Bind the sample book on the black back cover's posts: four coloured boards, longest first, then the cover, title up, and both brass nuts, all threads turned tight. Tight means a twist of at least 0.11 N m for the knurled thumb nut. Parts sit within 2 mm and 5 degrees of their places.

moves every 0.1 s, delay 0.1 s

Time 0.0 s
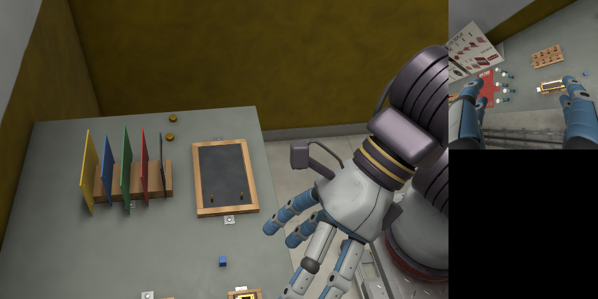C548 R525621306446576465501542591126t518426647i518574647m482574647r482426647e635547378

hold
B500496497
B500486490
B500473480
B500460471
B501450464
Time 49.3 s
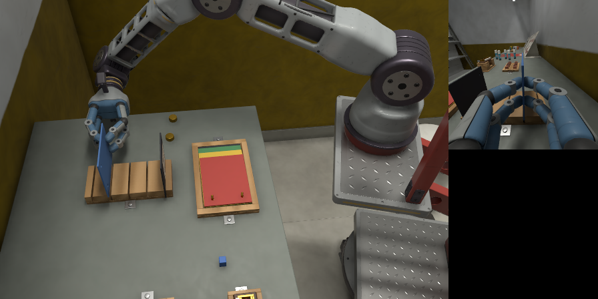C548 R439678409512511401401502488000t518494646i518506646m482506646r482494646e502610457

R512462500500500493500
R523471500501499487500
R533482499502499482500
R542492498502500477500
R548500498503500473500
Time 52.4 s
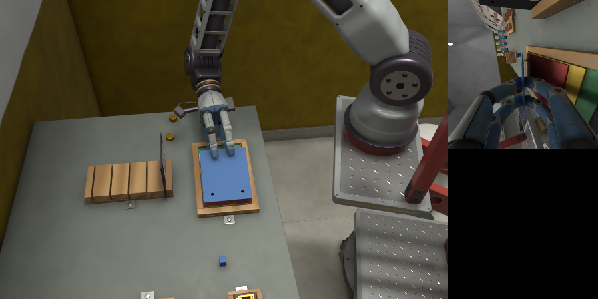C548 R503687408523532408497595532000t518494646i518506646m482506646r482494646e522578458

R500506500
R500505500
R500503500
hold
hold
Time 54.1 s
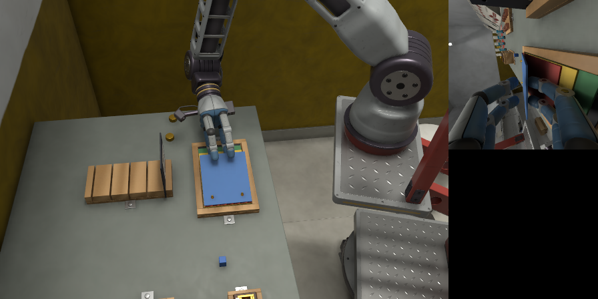C548 R503689408523532408497595532013t518485646i518514646m482516646r482485646e520580458

R500501500502501500500m500499500
R500501500504501501500i500502501
R501501499508502502500
R501502498512503503500
R501502498515503504500i500502501
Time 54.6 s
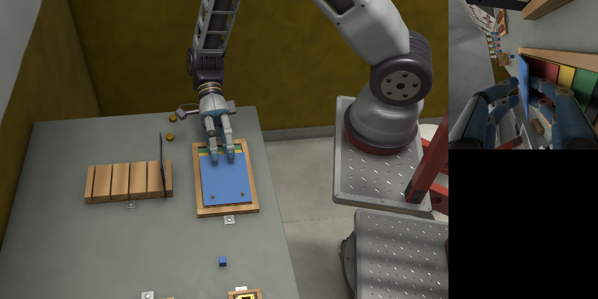C548 R504690408519541411496591541013t518485647i518514647m482515647r482485647e523577457

R501503498517503504500
R502503498516504504500i500503501
R501502501513503503500
R501502504509502502500m500502501
R499501507505501501500i500504501
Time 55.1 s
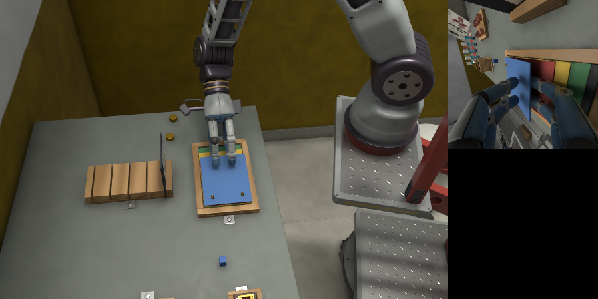C548 R504692408511564424492577563013t518485647i518514647m482514646r482485647e533565450

R499501509i500504500
R499501510m500502500
R499501509
R499500507
R500500505
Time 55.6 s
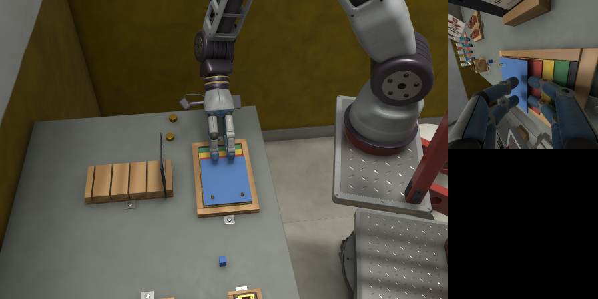C548 R503692413510566426492575566015t518485647i518516646m482515647r482485647e535564451

R500500502
Rm500499500
Ri500501501
Ri500500501
R500500501t500498500i500502501m500502500r500498500
R500497504t500497500i500503500m500503500r500497500
R499494509i500504500
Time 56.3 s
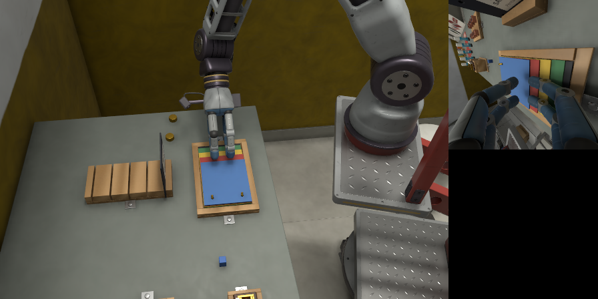C548 R503692414510566426492575566016t518484647i518517647m482516647r482484647e535564452

R497490514499499502500i500501500
R494489517498497506500
R491489518495495512500
R487491516492492517500i500499499
R484495512489490522500
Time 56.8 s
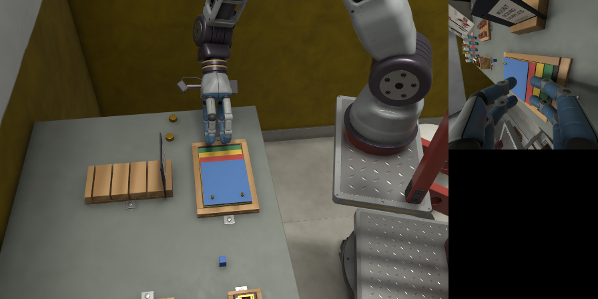C548 R500687422506563422479577560020t518482647i518519647m482518647r482482647e538563457

R482499508488488526500
R481501507487487529500
R480501506486487529500
R480501505486487529500
R480501505487487529500
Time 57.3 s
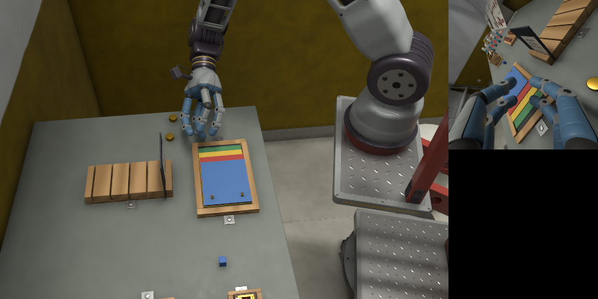C548 R489686425499543410432566532020t518482647i518518646m482518647r482482647e530572466

R480501505487487529500
R480502505486487529500
R480502504486488528500
R480502502487489527500
R479502497490490523500
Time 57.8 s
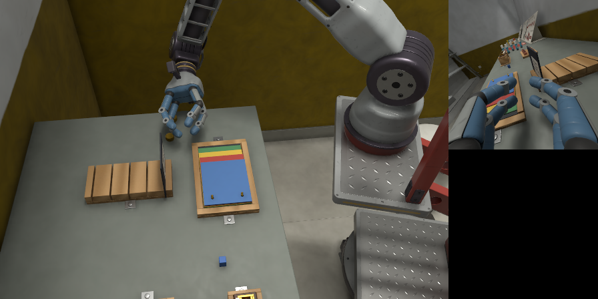C548 R479686427506519402403525499020t518482647i518518646m482518647r482482647e518588472

R479504492492492517500
R481505488495495511500
R484505486497498506500
R489503488
R492503491
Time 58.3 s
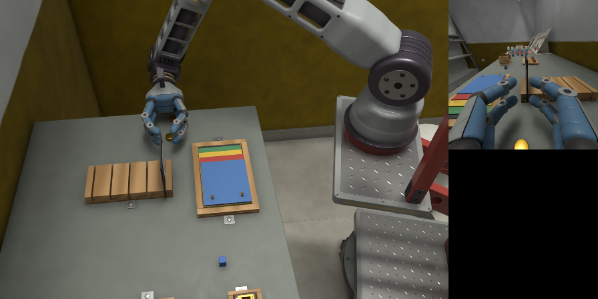C548 R469687422513510401401501487020t518482647i518518646m482518647r482482647e509600469

R496502495
hold
hold
hold
R500500497
R501500494
